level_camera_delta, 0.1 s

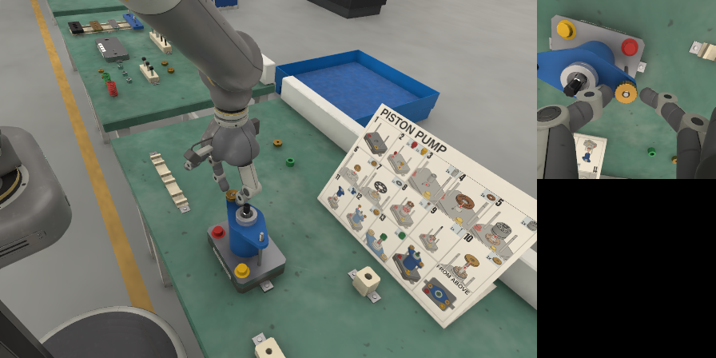R -45 506 522, 0 100 0, -69 0 73, 34, tips 0 -30 176, 30 119 162, 0 27 179, -30 124 158. Base. Camera 665, 4 67 74, 100 -6 0

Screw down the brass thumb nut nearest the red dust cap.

R500505500500452500501t500500501i500504496m500500500r500500500 B500500500
